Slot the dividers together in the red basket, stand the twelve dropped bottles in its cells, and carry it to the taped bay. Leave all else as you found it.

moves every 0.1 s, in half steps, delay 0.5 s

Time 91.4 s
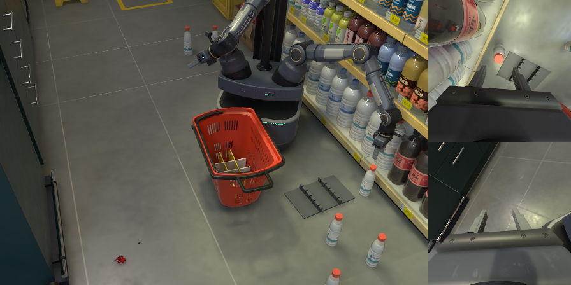C541 R475766697431566530558527576058e557699739 L698847617500600500429500429058e673742676

R454396532504520518500
R452396530504520518500
R450398526504518518500
R452402522504516516500
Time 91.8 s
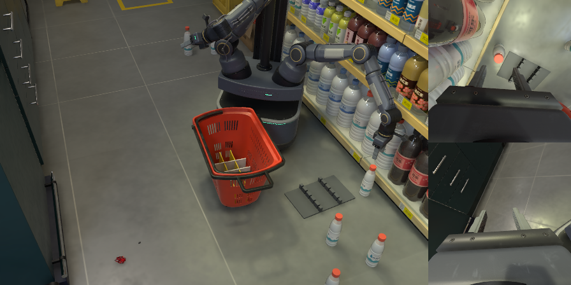C541 R467745705428556542566535566058e558699740 L697847617500600500429500429058e673742676

R456416518
R466440514502504504500e470488494
R480470508
R492488502
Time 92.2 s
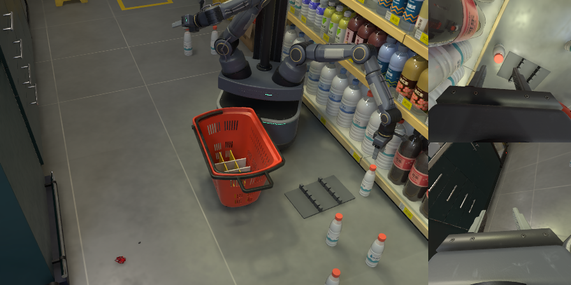C541 R459726711429547552570542558058e555698736 L697847617500600500429500429058e673742676

hold
hold
hold
hold
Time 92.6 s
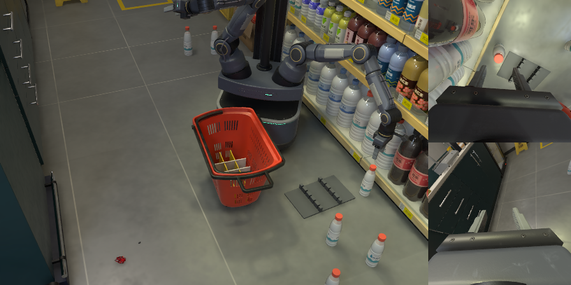C541 R450708715430541559571546553058e549697732 L697847617500600500429500429058e673742676

R498502502
L500496498
hold
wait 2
L500520506
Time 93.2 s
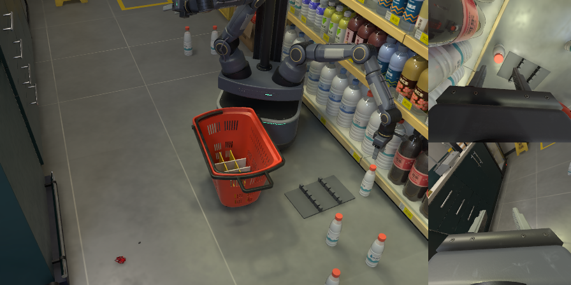C541 R450708715430540559571546553058e548696732 L697847617500600500429500429058e673742676

L500546510
L500574510
L502582504
L500578502
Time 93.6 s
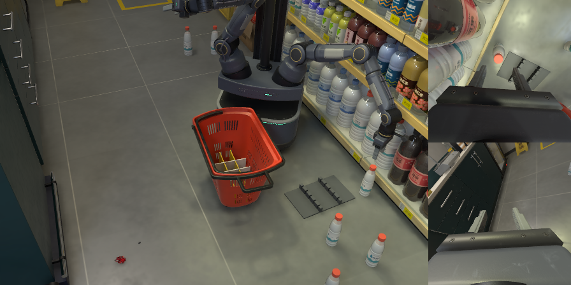C541 R450708715430540559571546553058e548697732 L698847617500600500429500429058e673742676

L500562500498500500467
L500546500
L500532500
L500514498
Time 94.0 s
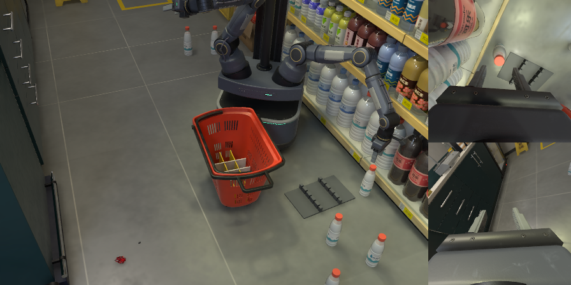C541 R450708715430540559571546553058e548697732 L698855618500600500429500429058e674747674

hold
hold
hold
hold
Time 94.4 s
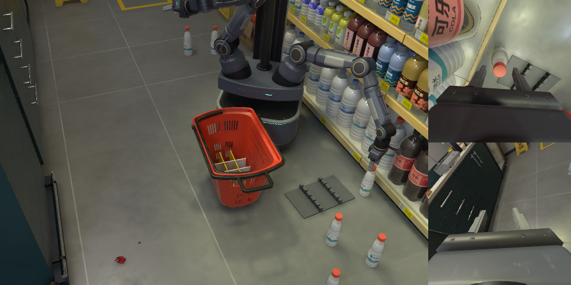C541 R450708715430540559571546553058e548696732 L698870619499600500429500429058e674758671

hold
hold
L500472502
L496444502500500500493
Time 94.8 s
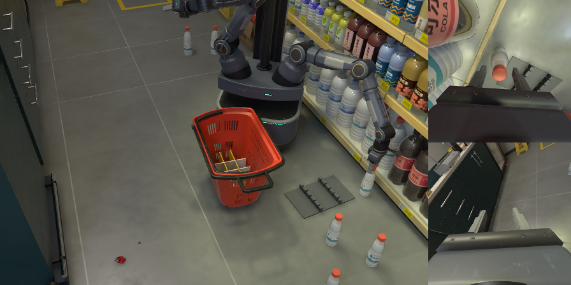C541 R450708715430540559571546553058e548696732 L698872618500600500429500429052e674760671

R498500502 L484414500500500498504
L466402504500502500500
L450398508500514500500
L438408511500526500500
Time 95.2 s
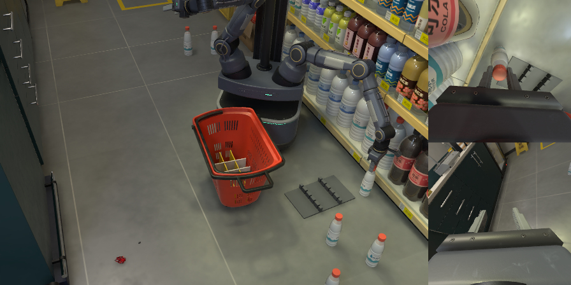C541 R450708715430540559571546553058e548697732 L698872618500600500429500429031e674760671

L426414511500532500500e478424526
L422416513502534500500
L418416515502532500500
L416420515500530502500
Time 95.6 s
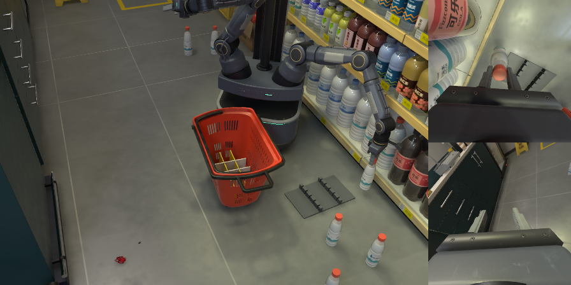C541 R450708715430540559571546553058e548697732 L694858619500600500429500430031e672746673

L414422515500530502500
L414424517500528500500
L414428517500528500500
L410428519500528500500
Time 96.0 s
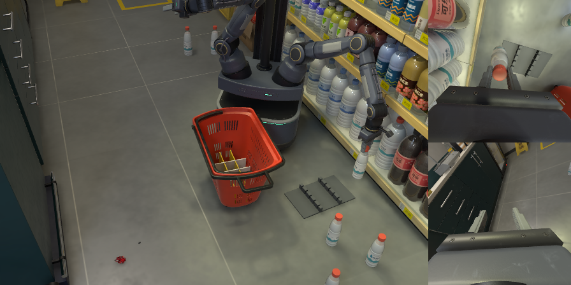C541 R450708715430540559571546553058e548697732 L682842621500600499418500443031e667729679

L408430517500526500500
L408430519500526500500
L410432519500526502500
L408434521500526502500
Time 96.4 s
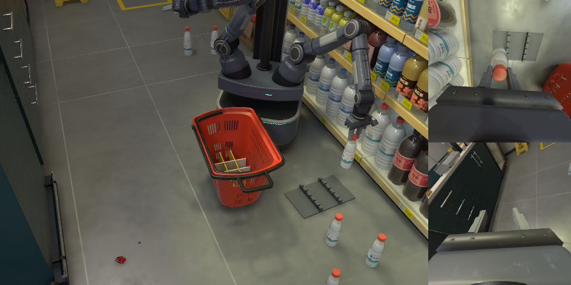C541 R450708715430540559571546553058e548697732 L663824624500600500406500465031e660716685

L406438521502526500500
L404438521500526500500
L404442521500528500500e486488512
L400442523500528500500
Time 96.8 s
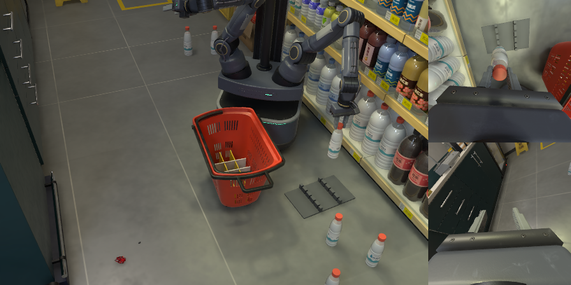C541 R450708715430540559571546553058e548697732 L644810628501600500401500484031e653707692

L400446525500528500500
L400448525500528502500
L400452525500528502500
L400456525500528500500
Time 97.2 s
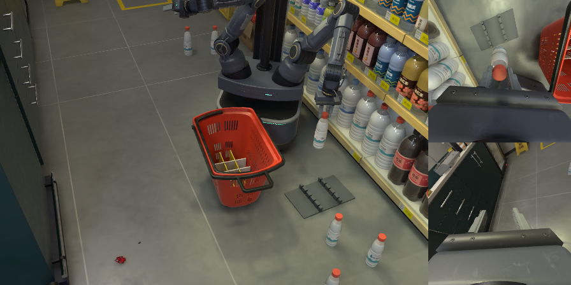C541 R450708715430540559571546553058e548697732 L628799631500600500400500500031e648701697

L398458525500528500500
L394462525500530500500
L396466525500530500500
R500500502 L394472527500532500500
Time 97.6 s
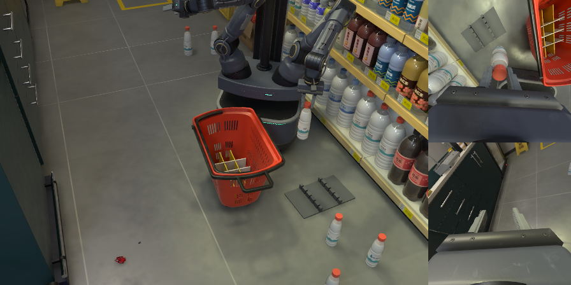C541 R450708715430540559571546553058e548697732 L605787637500600500403500523031e645699698

L390476529500532502500e454516452
L392482527500530502500
L392486525500530502500
L388492527500534500500
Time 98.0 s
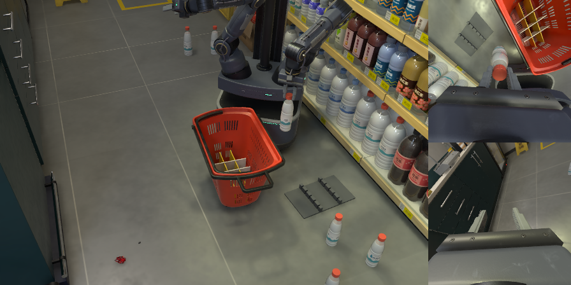C541 R450708715430540559571546553058e548697732 L586780641500600500408500540031e639700693

L392498525500532500500
L388504525500532500500
L390508521500532502500
L396512519500530502500
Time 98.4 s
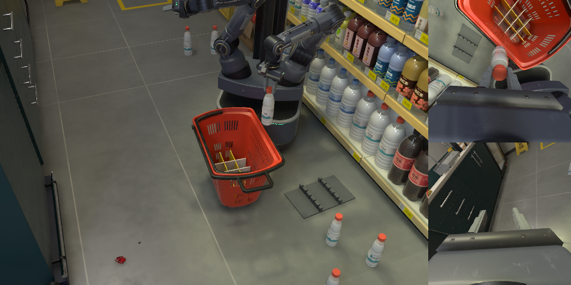C541 R450708715430540559571546553058e548697732 L561774647500600500421500561031e629702684

L416512515498520502500e428532483
L436510513
L466504506
L488500502500500500500
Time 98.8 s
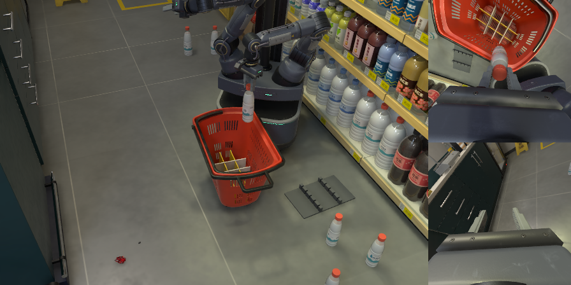C541 R450708715430541559571546553058e548697732 L538774652501600500438500578031e612707676

hold
hold
hold
L502496500
